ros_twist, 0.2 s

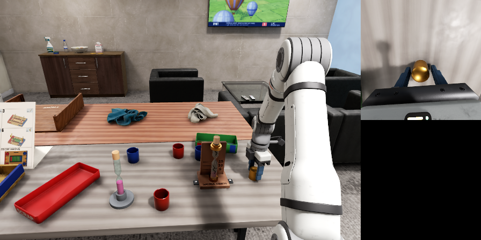R 483 -265 30, 0 -1 -100, -98 21 0, 54. Camera -94 324 620, 83 -36 -42, -39 -92 1

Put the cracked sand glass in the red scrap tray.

twist: {linear: {x: 0.000, y: 0.000, z: 0.058}, angular: {x: 0.00, y: 0.00, z: -0.14}}
gripper: {position: 0.054}
